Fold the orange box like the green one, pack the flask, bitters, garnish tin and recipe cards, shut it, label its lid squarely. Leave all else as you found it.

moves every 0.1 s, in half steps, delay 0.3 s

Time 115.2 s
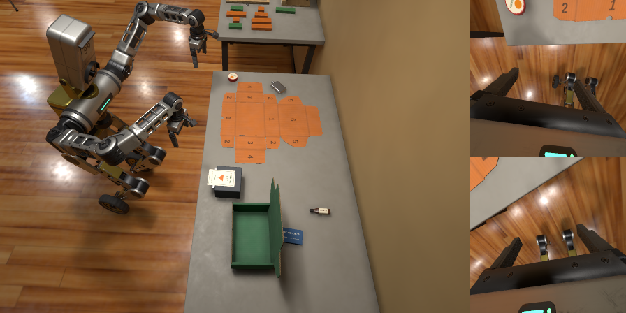C557 R442750432500600500471500404110e392705382 L459728537500600500471500404110e395685568

hold
R500498500 L500498500
R500490500e500490500 L500490500e500490500
R500478500e500476500 L500478500e500478500
R500466500e500466500 L500466500e500466500
R500460500e500460500 L500460500e500460500
R500452500e500456502 L500452500e500456498
R500448500e500454502 L500448500e500456498
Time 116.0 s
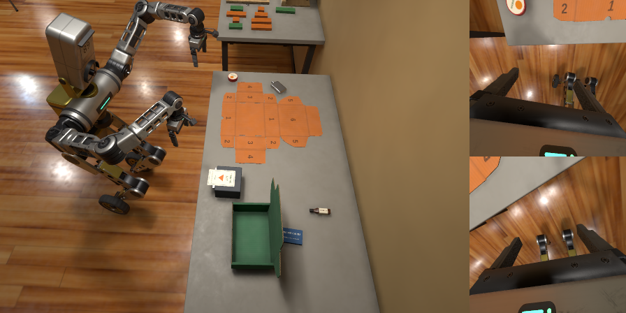C557 R443747432500600500471500404110e392703382 L459726537500600500471500404110e395683568

R500454500e500456500 L500454500e500456498
R500460502e500458500 L500460500e500458500
R500460500e500460500 L500460500e500458500
R500458500e500460500 L500458500e500458500
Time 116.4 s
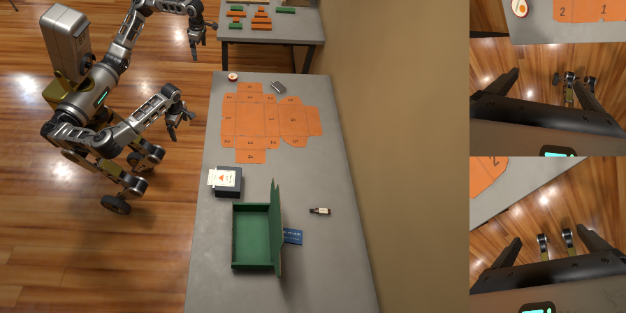C557 R442737432500600500471500404110e392693382 L459715537500600500471500404110e395674568

R500458500e500458500 L500456500e500458500
R500460500e500458500 L500460500e500458500
R500458500e500458500 L500460500e500458500
R500458500e500458500 L500458500e500458500
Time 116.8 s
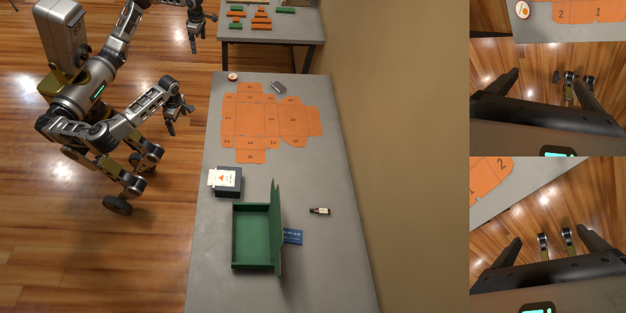C557 R442728432500600500471500404110e392684382 L459706537500600500471500404110e394665567

R500460500e500460500 L500458500e500460500
R500460500e500460500 L500460500e500460500
R500460500e500460500 L500460500e500460500
R500460500e500460500 L500460500e500460500
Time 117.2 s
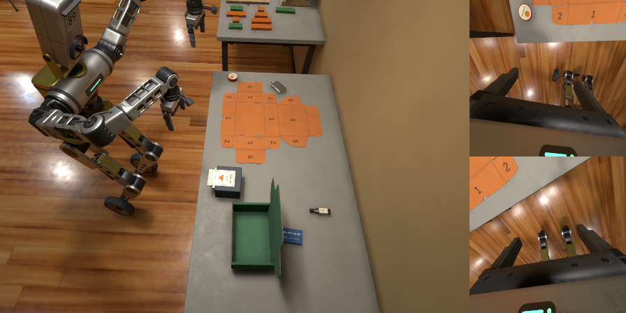C557 R442718432500600500471500404110e392673382 L459696537500600500471500404110e394654567

R500462500e500462500 L500462500e500462500
R500462500e500462500 L500464500e500462500
R500464500e500462500 L500464500e500462502
R500462500e500460500 L500460500e500460500
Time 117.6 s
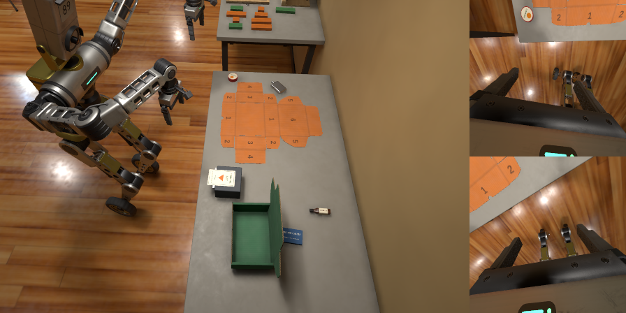C557 R442709432500600500471500404110e392664382 L459687537500600500471500404110e394645567

R500462500e500462500 L500462500e500460500
R500468500e500464498 L500470500e500464502
R500480500e500474498 L500480500e501474504
Le501488504
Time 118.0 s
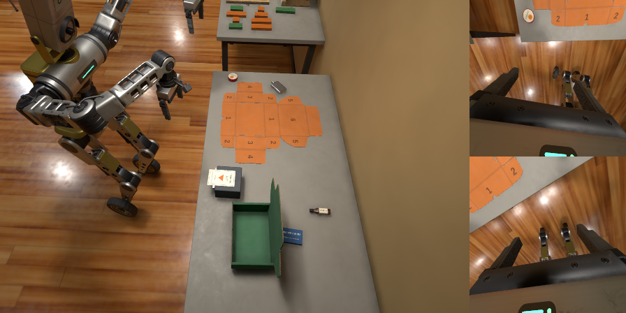C557 R442701432500600500471500404110e392656382 L459679537500600500471500404110e394637567

hold
hold
hold
hold
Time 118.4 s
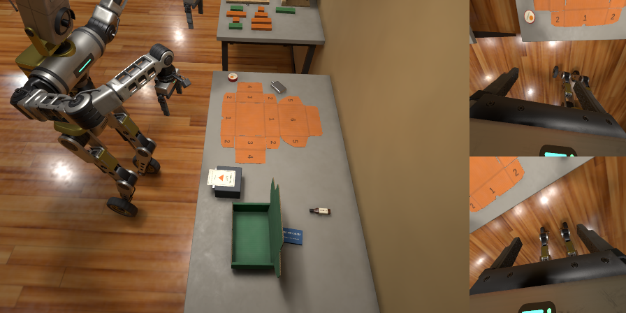C557 R442697433500600500471500404110e392653382 L459676537500600500471500404110e395633568

hold
R499500504502502500500
R498500512508504501500
R495502522514508502500
R494500531520512503500e497502494
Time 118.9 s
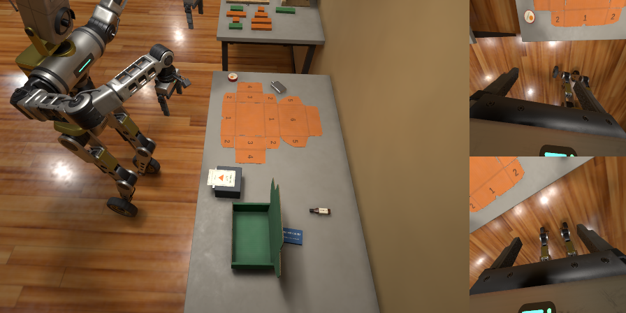C557 R442697433500600500471500404110e392653381 L459676537500600500471500404110e395633568

R492500541526516504500e497500494
R491496551531520506500e495504489
R490492557535526509500e496506487
R487484565541530512500e496508485
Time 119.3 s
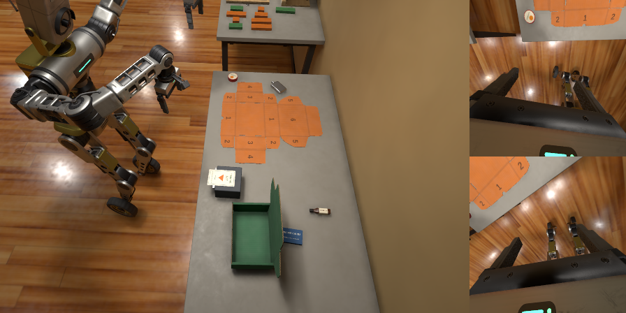C557 R441698438499599512464511407110e392654381 L459676537500600500471500404110e395633568

R486476571546534519500e494510483
R486464575551538523500e494512483
R487452575554544530500e493512481
R490440571557548538500e493514479
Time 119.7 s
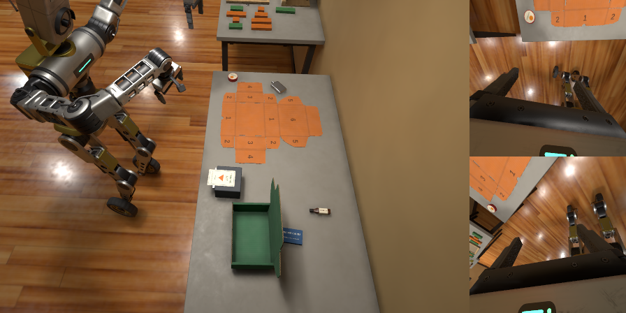C557 R439695451497592539445531422110e391655378 L459676537500600500471500404110e395633568

R497426564562550547500e493514479
R504416555563552555500e491514479
R514408542564554563500e489516476
R524402528567554572500e489518476
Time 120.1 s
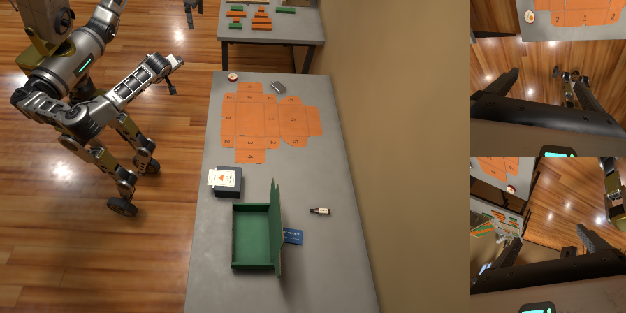C557 R437682468497562578412536468110e390658373 L459676537500600500471500404110e395633568

R539402510570554580500e486516474
R552408489570552589500e486518474
R563422468572550595500e486522474
R572440449573550599500
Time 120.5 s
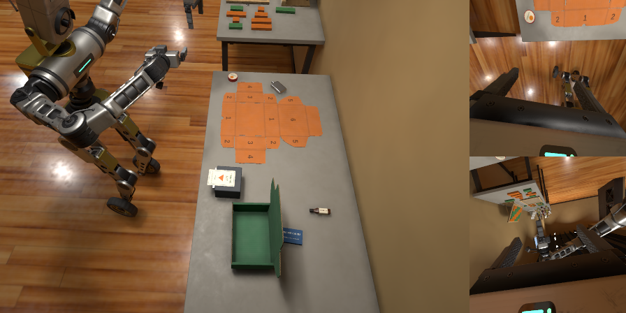C557 R441664475509525596401497510110e388660370 L459676537500600500471500404110e395633568

R578462436574548605500
R577484426578544610500
R569510423579542612500
R557534427578538610500
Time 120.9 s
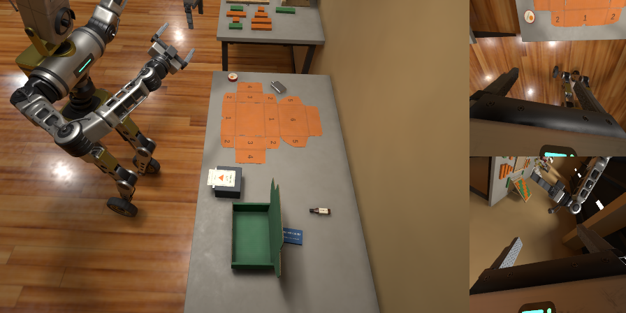C557 R454649467541491591437425521110e385664364 L459676537500600500471500404110e395633568

R541556437574534607500
R529574437570538607500
R518594430562544604500
R505608420551548596500
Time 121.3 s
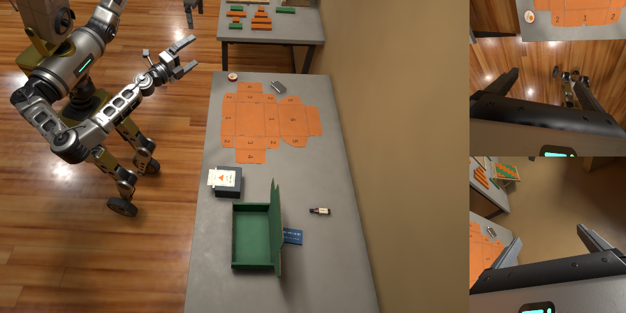C557 R469654449576496564523408467110e381668359 L459676537500600500471500404110e395633568

R490612414540550588500
R472612413531550583500
R455606419525550578500
R440598427520550573500e482510483
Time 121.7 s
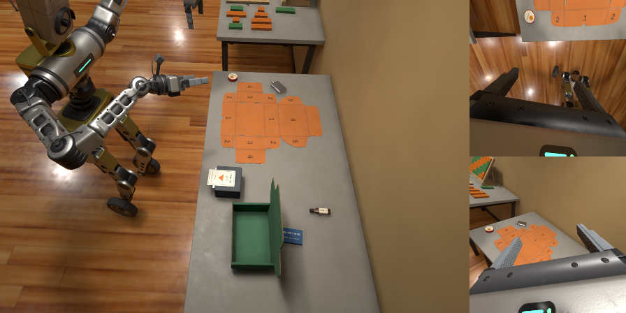C557 R470676433585534541552461424110e378670356 L459676537500600500471500404110e395633568

R429590433517548569500e486512488
R420580438511546564500e487508490
R415566446508542560500e484504488
R414554452504538555500e487506490
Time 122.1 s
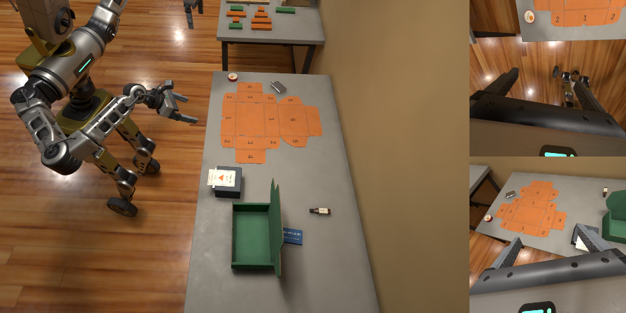C557 R460695419570568523534497406110e375672353 L459676537500600500471500404110e395633568

R415544458501534551500
R420534463498532546500
R426526467496528540500
R433516470495522534500e493506495
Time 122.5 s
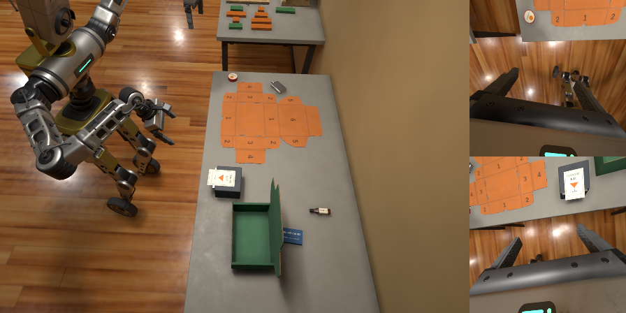C557 R439710406536593510499511401110e370674350 L459676537500600500471500404110e395633568

R443510474496518530500
R452508479494516525500
R462504485495512520500
R471502490496508514500
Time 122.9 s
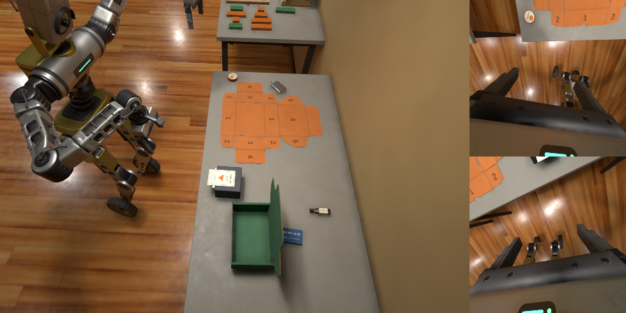C557 R424714400512599503479506403110e368675348 L459676537500600500471500404110e395633568

R481500493499504510500
hold
hold
hold
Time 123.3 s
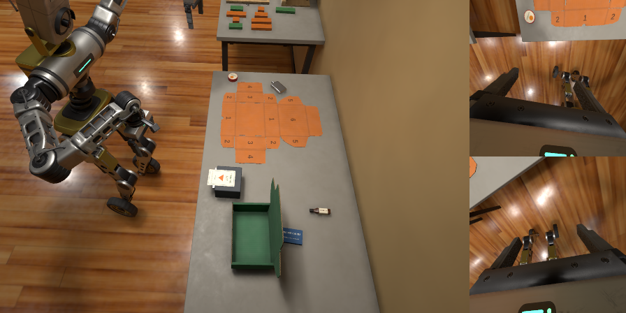C557 R417715397501600500471500404110e367674348 L459676537500600500471500404110e395633568

R500500500
hold
L500500502
L497502510500496500500
L495504520498492500500
L492506527496488499500
L489510535496486499500e479512521
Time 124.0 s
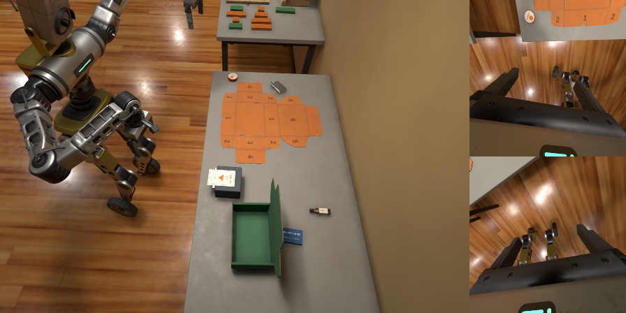C557 R417715397500600500472500404110e367674348 L459676537500600500471500404110e395633568

L486516542496484501500e477514523
L483522546494480501500e474524529
L481530548494478503500e473534535
L477536547492476503500e471540536
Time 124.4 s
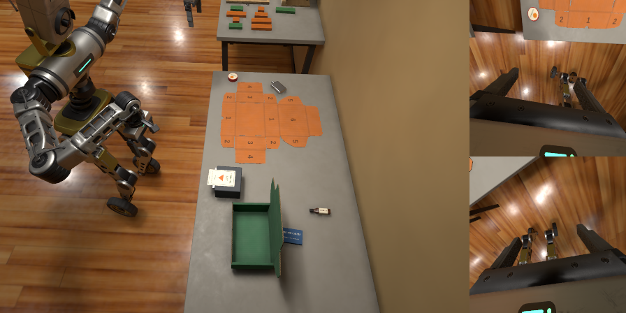C557 R417715397500600500472500404110e367674348 L457678544500600497480498402110e390637573

L476544541489476505500e473546535
R500502500 L477552533487478506500e477556533
L479560521487480508500e484562530
L481568509486482510500e488568527
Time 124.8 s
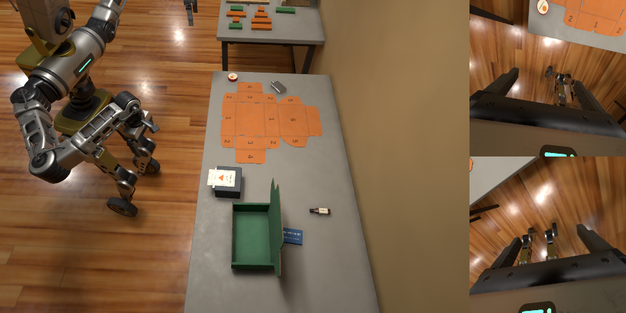C557 R417715397500600500472500404110e367675348 L452684554500600491497491400110e384645581

L483572492484486510500e495572522
L487574474484488510500e504576515
L492572456486492512500e517580506
L496568439486498512500
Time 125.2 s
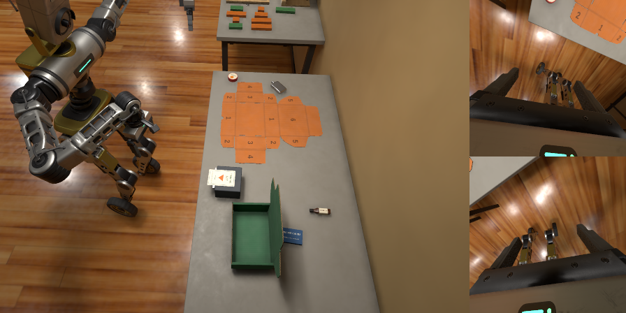C557 R417715397500600500472500404110e367675348 L448696558496598482511482402110e382656586

L501560423488504510500
L502552411491508509500e547568480
L504540400493510507500e548544474
L503530389497514504500e557538466
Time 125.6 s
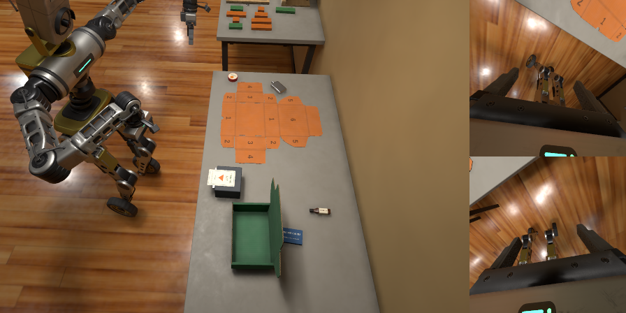C557 R417715397500600500472500404110e367675348 L446711549489595471518473406110e385672587

L502522385500518502500e565538457
L501510391502520498500e565522453
L499500395507520495500e564510450
L494494400509520493500e562500448
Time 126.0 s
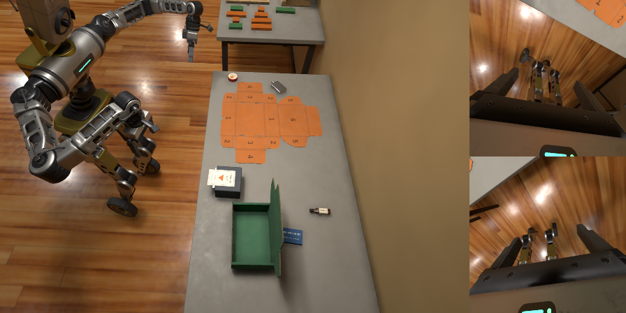C557 R417715397500600500472500404110e367674348 L447721525481593468511470405110e400687579

L493490408511520491500e558492448
L491488418512518488500e554484445
L490486428512518486500e545476452
L489486438512516486500e541474449
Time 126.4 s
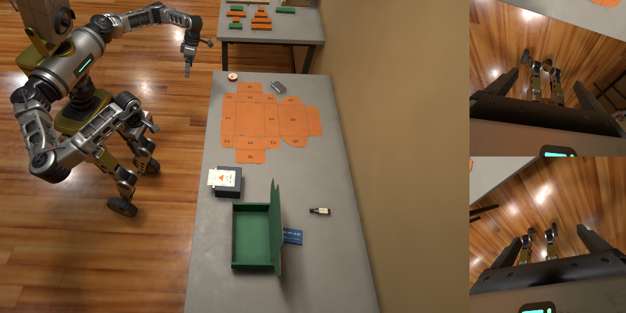C557 R417715397500600500472500404110e367674348 L446721505480595475497474403110e410688570

L489486446514514486500e534472456
L492486456514512486500e530468458
L493486465512510488500e523468467
L494490473510508489500e519472468
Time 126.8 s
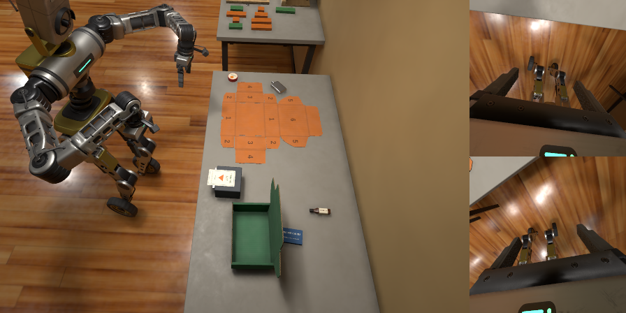C557 R417715397500600500472500404110e367674348 L444718488488599488481486403110e423682556

L495492479507506491500e514478474
L496494485505506493500e509484481
L497494492503504494500
L499498496
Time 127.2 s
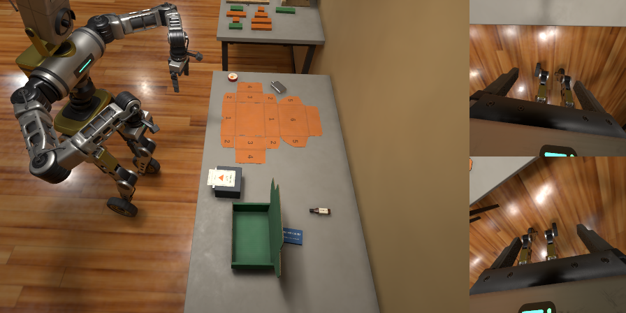C557 R417715397500600500472500404110e367675348 L442716480497600498473497404110e427676549

hold
L500500500500500500500
L500500500
hold
